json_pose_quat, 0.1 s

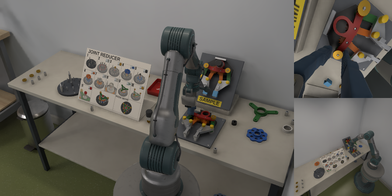R 473 167 909, -9 -4 -100, -91 -40 10, 32. Base. Camera -573 -523 1911, 59 56 -59, 66 -75 -5
{"arm": {"position": [0.473, 0.167, 0.909], "rotation": [0.041, 0.835, -0.548, -0.026], "gripper": 0.032}, "base": [0.000, 0.000, 0.000]}

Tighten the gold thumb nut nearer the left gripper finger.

{"arm": {"position": [0.478, 0.162, 0.910], "rotation": [0.047, 0.945, -0.322, -0.017]}}
